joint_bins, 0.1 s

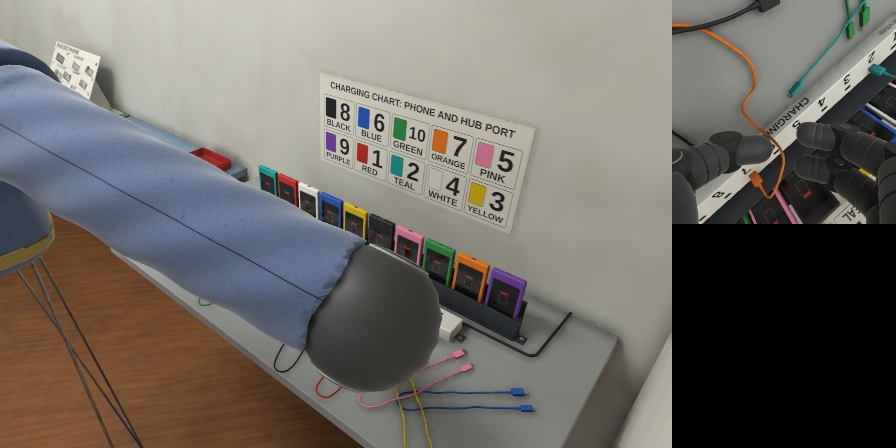R joints 56 69 -99 128 -9 -43 50, 625 -251 954, 62 27 -73, 35 74 57, 18, tips 0 -21 158, 15 20 160, -15 20 160. Torso joints 911. Base. Camera 39 -950 1661, 58 61 -54, 73 -69 1

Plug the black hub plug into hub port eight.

135 124 128 128 107 132 110 32 128 128 128 128 128 128 128 128 128 128 128 128 128
